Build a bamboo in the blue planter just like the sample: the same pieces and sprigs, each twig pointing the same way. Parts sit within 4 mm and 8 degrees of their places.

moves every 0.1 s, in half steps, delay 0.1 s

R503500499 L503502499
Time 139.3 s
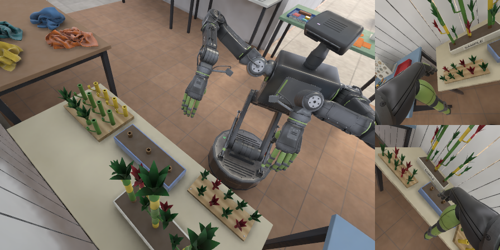C553 R531653392500600501461501408096t515488623i521606624m504606625r487607622l472604602e547600490 L599642332500600500538500592096t515512623i521394624m504394625r487393622l472396602e683608334

R503496499 L503496499
R503482499e500482500 L503482499e500482500
R502466501e500464500 L502466501e500464500
R500454500e500456500 L502454501e500454500
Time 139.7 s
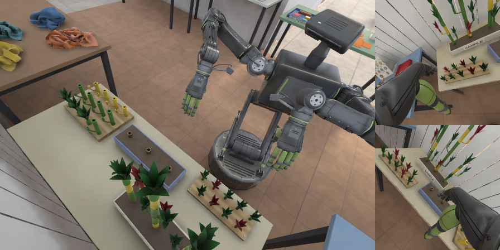C553 R531651392500600501461501408096t515488623i521606624m504606625r487607622l472604602e547599490 L599640331500600500539500592096t515512623i521394624m504394625r487393622l472396602e683606334

R503448499e500456500 L503450499e499452502
R503452499e500456500 L503452499e499454502
R502458501e500456500 L502458501e500458500
R502464501e500458500 L502466501e500460500
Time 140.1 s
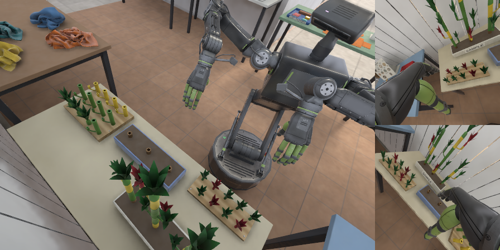C553 R531639392500600501461501408096t515488623i521606624m504606625r487607622l472604602e548589490 L599628332500600500539500592096t515512623i521394624m504394625r487393622l472396602e683596335

R503476499e498462499 L503476499e501468498
R503492499
hold
hold
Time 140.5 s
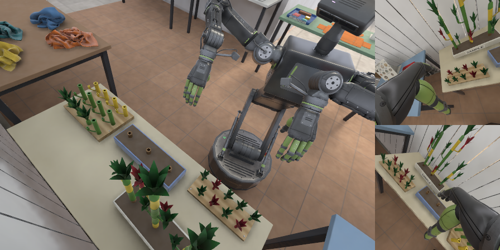C553 R531634392500600501461501408096t515488623i521606624m504606625r487607622l472604602e547581490 L599623332500600500538500592096t515512623i521394624m504394625r487393622l472396602e683589334

hold
hold
hold
B502495498
B504488495
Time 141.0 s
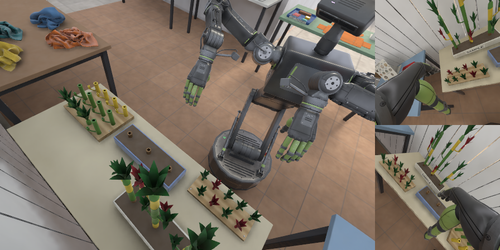C553 R531634392500600501461501408096t515488623i521606624m504606625r487607622l472604602e547581490 L599624331500600500538500592096t515512623i521394624m504394625r487393622l472396602e683590334

B506480491
L494502501 B509473488
B511467486
B512462483
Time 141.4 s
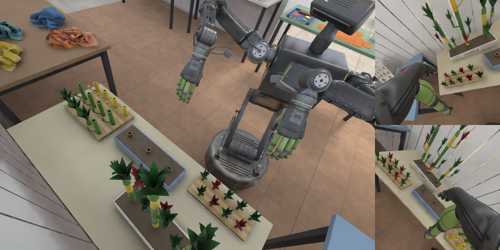C553 R522634396500600501459501409096t515488623i521606624m504606625r487607622l472604602e540581493 L588623334500600500541500591096t515512623i521394624m504394625r487393622l472396602e672590334

B514456481
B515451479
B516447477
B517445476
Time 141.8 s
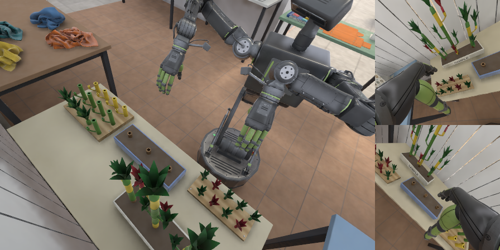C553 R500634406500600501454501411096t515488623i521606624m504606625r487607622l472604602e524581502 L563624340500600500546500589096t515512623i521394624m504394625r487393622l472396602e646590336

B518443475
B518442474
B518441474
B518443475
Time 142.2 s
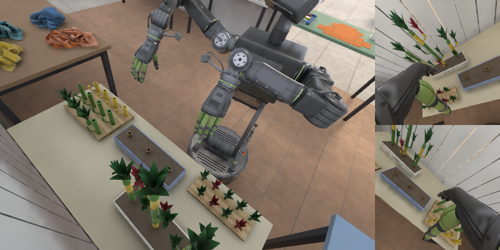C553 R472634422500600501447501415096t515488623i521606624m504606625r487607622l472604602e503581516 L529624351500600500553500585096t515512623i521394624m504394625r487393622l472396602e612590340

B517444476
B516447477
B515452479
B514457481
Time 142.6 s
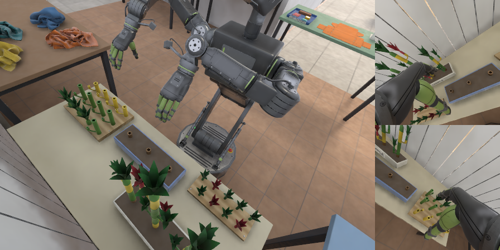C553 R445634439501600501441501420096t515488623i521606624m504606625r487607622l472604602e484581530 L497624364500600500559500581096t515512623i521394624m504394625r487393622l472396602e580590347

B513461483
B511467486
B508474489
B506481491
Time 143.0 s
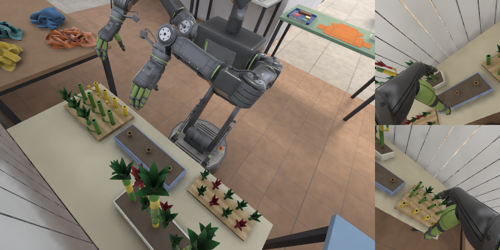C553 R427635452501600501436501423096t515488623i521606624m504606625r487607622l472604602e471581541 L475624375500600500563500578096t515512623i521394624m504394625r487393622l472396602e557590353

B504488494
hold
hold
hold
